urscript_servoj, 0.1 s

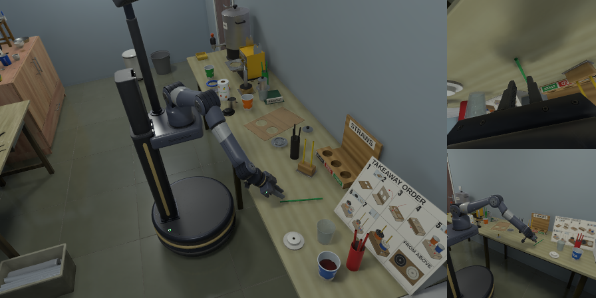R joints 72 78 48 57 43 -96, 395 -617 841, 65 -18 -73, 27 96 0, 24. Torso joints 570. Base. Camera -19 -1521 1938, 15 76 -63, 96 -27 -11
servoj([1.2543, 1.3673, 0.8314, 0.9902, 0.7429, -1.6785])
rq_move(200)
set_torso([0.570])
set_base([0.000, 0.000, 0.0000])

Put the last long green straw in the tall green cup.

servoj([1.2474, 1.4206, 0.7905, 1.0023, 0.7318, -1.6891])
